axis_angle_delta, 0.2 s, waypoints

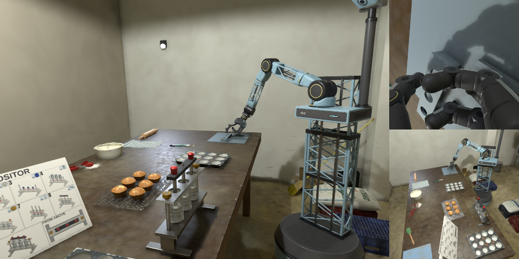R 129 -803 36, 48 -30 -82, -69 44 -57, 53, tips 0 -65 176, 30 -25 119, 0 11 178, -30 -25 120. Base. Camera 1712 940 566, -54 -82 -20, -83 56 -3

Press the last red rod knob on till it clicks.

position: 1.0 -0.6 0.0; rotation: -0.79 0.46 -0.41 0.1; gripper: 5.3; thumb: 0.0 0.0 0.0; index: 0.0 0.0 0.0; middle: 0.0 -0.1 0.0; ring: 0.0 0.0 0.0
base: 0.0 0.0 0.0
